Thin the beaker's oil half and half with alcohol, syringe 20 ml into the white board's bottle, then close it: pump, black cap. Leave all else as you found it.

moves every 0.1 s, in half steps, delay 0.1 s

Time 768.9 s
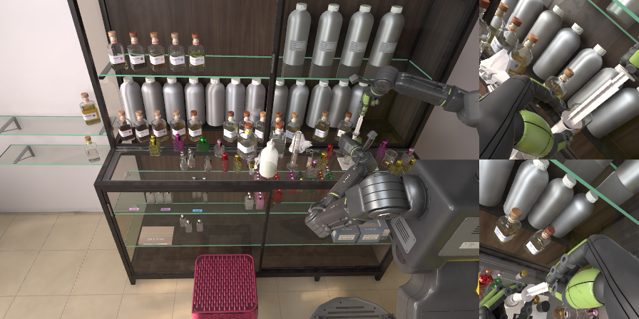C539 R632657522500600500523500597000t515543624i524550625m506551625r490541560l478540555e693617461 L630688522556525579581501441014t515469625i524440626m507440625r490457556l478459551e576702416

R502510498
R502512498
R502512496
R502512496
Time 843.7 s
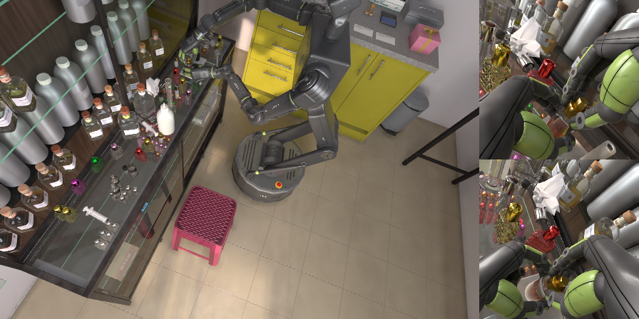C560 R477766538500600500409500459016t515531624i524561626m505561624r490540561l479540555e558701592 L476775537442543569577501564027t516476624i524434625m506432625r490457556l478458550e565759457

R502498499502514499500r500501497l500501498
R502498499500526500500l500501498
R502500499500536500500
R504500498500542500500m500491496r500501499l500501498
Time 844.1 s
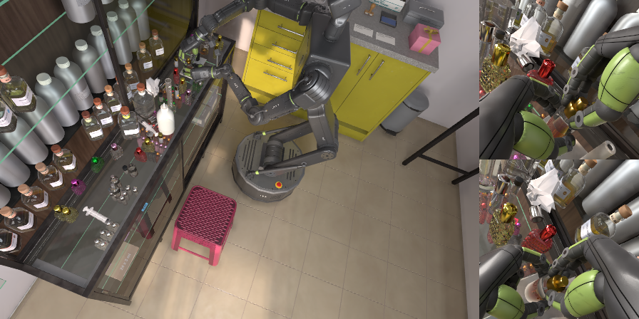C560 R477765538500600500404500472015t514531624i525560626m506562625r490541558l479541552e558700592 L476775537442543569577501564028t516475624i525434625m506432625r490457556l478458550e565759457

R504500498502546499500
R504500498502550499500
R502500499500552500500t505523492r499501499e484496470
R502500499500554500500
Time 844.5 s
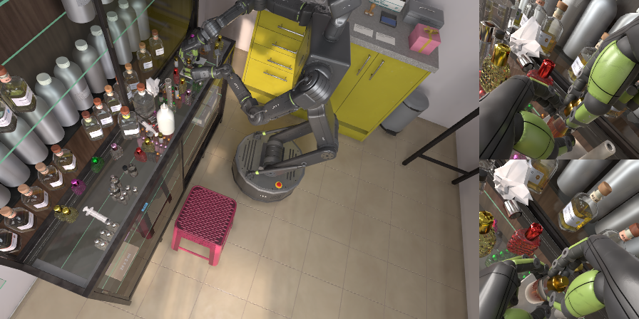C560 R477766538500600500400500507015t513531624i525560625m506562624r490541557l478542551e556700587 L476775537442543569577501564027t516475624i525434625m506432625r490457556l478458550e565759457

R502498499499556498500
R504500498499556498500
R504500498502542499500
R504498498502526499500t506523491r500501499
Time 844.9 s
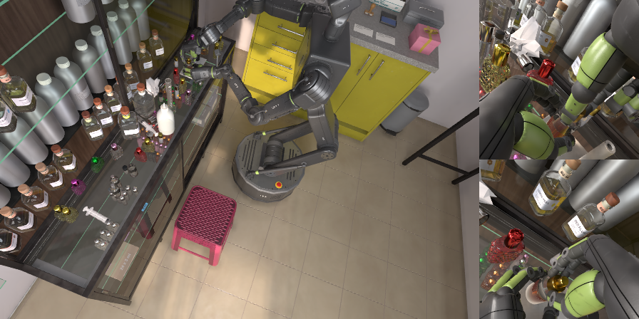C560 R477766538500600500412500548015t513531624i525560625m506562624r490542556l478542551e552701579 L476775537442543569577501564028t516475624i525434625m506432625r490457556l478458550e565759457

R504498498500520500500
R504498498500520500500
R502498499499518498500
R504498498499518498500
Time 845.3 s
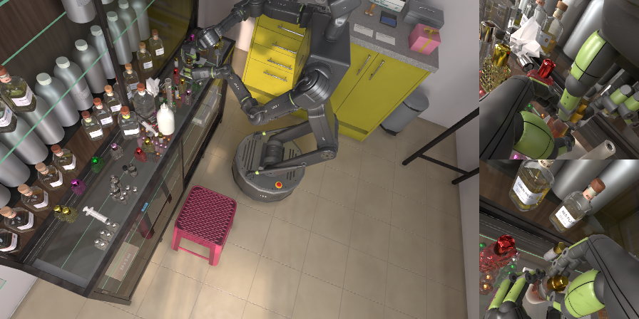C560 R477766538500600500420499559015t514531624i525560626m506562624r490543556l478542550e551701576 L476775537442543569577501564028t516476624i525434625m506432625r490457556l478458550e565759457

R504500498500518500500
R504500498500518500500
R504498498500518500500t506523492
R504498498499520498500e493500475
